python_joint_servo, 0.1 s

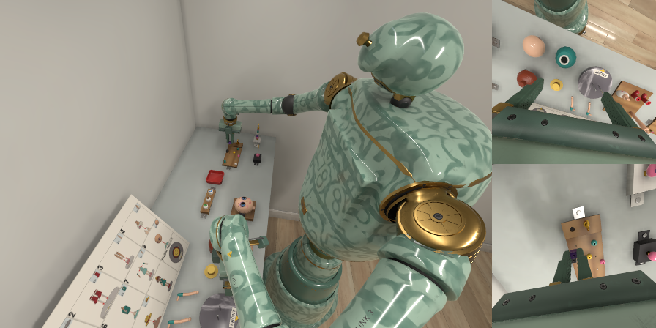R joints 24 51 -19 68 84 -99 -57, 416 -530 912, 0 0 -100, -99 14 0, 12. L joints 64 44 -83 115 100 -106 104, 372 178 1006, -1 0 -100, 0 100 0, 110. Torso joints 474. Base. Camera 359 430 1675, -3 -72 -70, -100 -1 5
right.servo_j([0.413, 0.884, -0.335, 1.179, 1.469, -1.733, -1.002])
right.gripper.move(0.012)
left.servo_j([1.113, 0.769, -1.445, 2.005, 1.745, -1.844, 1.807])
left.gripper.move(0.110)
torso.move(0.474)
base.move(0.000, 0.000, 0.000)

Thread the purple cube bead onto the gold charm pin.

right.servo_j([0.289, 1.010, -0.292, 1.424, 1.604, -1.808, -0.837])
right.gripper.move(0.000)
